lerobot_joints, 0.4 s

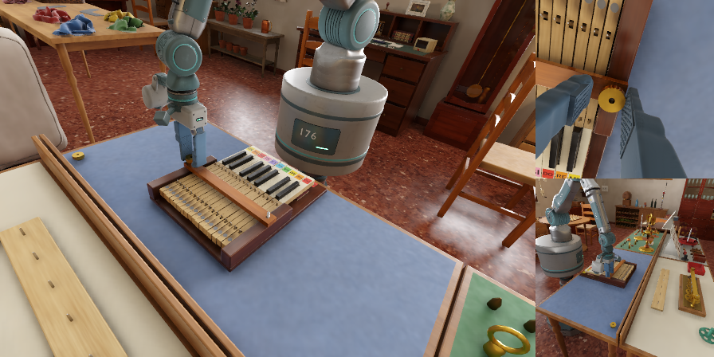R joints 33 43 115 0 22 166, 441 -267 801, 1 0 -100, -33 -94 0, 37. Torso joints 183. Base. Camera 920 119 1196, -76 -25 -60, -39 92 10
{"j1.pos": 33.1, "j2.pos": 42.6, "j3.pos": 114.6, "j4.pos": 0.4, "j5.pos": 22.3, "j6.pos": 165.8, "grip.pos": 41, "t1.pos": 183.5, "forward.pos": 0.0, "left.pos": 0.0, "turn_left.pos": 0.0}

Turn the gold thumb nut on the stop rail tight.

{"j1.pos": 33.3, "j2.pos": 42.7, "j3.pos": 114.4, "j4.pos": 0.5, "j5.pos": 22.2, "j6.pos": 158.9, "grip.pos": 47, "t1.pos": 183.4, "forward.pos": 0.0, "left.pos": 0.0, "turn_left.pos": 0.0}
